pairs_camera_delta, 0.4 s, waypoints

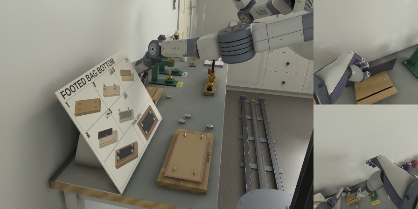R 117 -548 1282, -54 78 -32, -71 -21 67, 96, tips 15 -12 123, 21 106 124, 4 106 125, -13 107 122, -28 104 102. L -69 -104 1213, 8 64 76, 97 13 -21, 0, tips 15 -39 124, 23 -53 125, 6 -53 126, -9 -40 63, -21 -39 57. Base. Camera 515, 2 -90 -43

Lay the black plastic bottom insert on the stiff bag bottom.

R: position x=+0 y=+0 z=+0 rotation rx=+0.0 ry=-0.1 rz=+0.0 | L: position x=+2 y=-20 z=-9 grip=+1 thumb thumb_x=+1 thumb_y=-12 thumb_z=-4 index index_x=-1 index_y=+5 index_z=-2 middle middle_x=+0 middle_y=+7 middle_z=-3 ring ring_x=+0 ring_y=+0 ring_z=-4 little little_x=+1 little_y=-1 little_z=-2
